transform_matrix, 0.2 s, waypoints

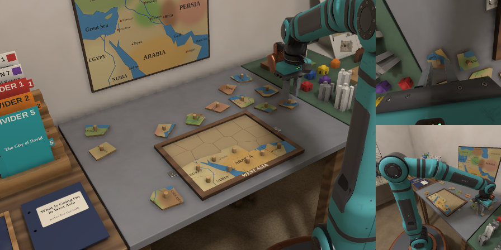R 582 -21 46, -1 0 -100, -34 94 1, 28. Camera -534 419 702, 83 -6 -55, -11 -99 -6
matrix: -0.939 -0.343 -0.007 0.582 -0.343 0.939 0.005 -0.021 0.005 0.007 -1.000 0.046; gripper: 0.028

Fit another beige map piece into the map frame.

matrix: -0.939 -0.344 -0.004 0.584 -0.344 0.939 0.001 -0.023 0.004 0.002 -1.000 0.044
